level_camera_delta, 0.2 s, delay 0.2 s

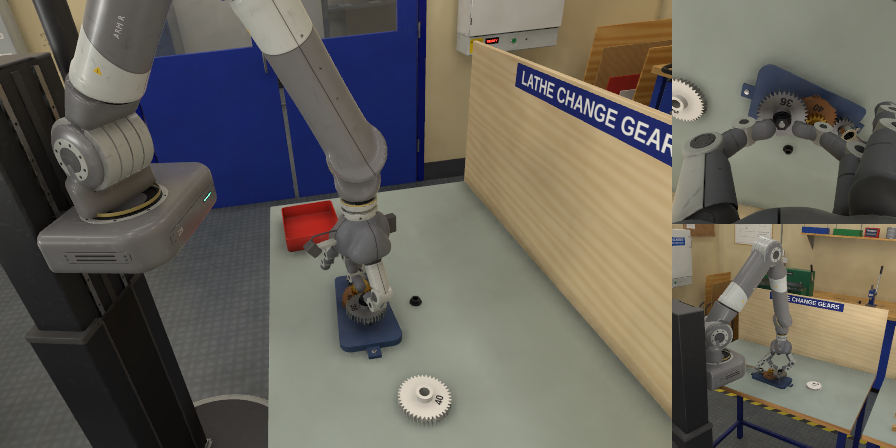R 8 539 644, 0 100 0, -40 0 91, 19, tips 0 -23 158, 30 118 162, 0 20 160, -30 119 162. Base. Camera 619, -4 51 86, 100 9 0

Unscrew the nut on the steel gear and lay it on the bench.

R502500499500609500501t500499500i500506495m500500500r500505496
